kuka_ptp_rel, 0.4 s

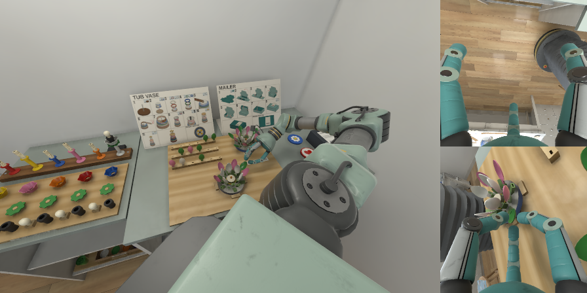R joints 101 106 -131 86 -55 84 -146, 258 -498 88, 29 77 -57, -10 -57 -82, 16, tips 0 -17 147, 13 7 146, -13 8 146. L joints 114 43 -100 74 -120 127 -105, 553 332 340, 0 0 -100, 0 -100 0, 142, tips 0 82 147, 71 -41 147, -71 -41 147. Torso joints 377. Base. Head -51 45. Camera 76 -65 615, 45 -55 -70, -77 -63 0

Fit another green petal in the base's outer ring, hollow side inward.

R: PTP_REL {A1 -3.82, A2 -3.67, A3 12.83, A4 2.23, A5 -7.12, A6 -4.20, A7 43.22}
R: GRIP(18.0)
L: PTP_REL {A1 0.25, A2 -0.16, A3 -0.15, A4 -0.31, A5 0.02, A6 0.23, A7 -0.30}
SET_torso({t1 -2.1})
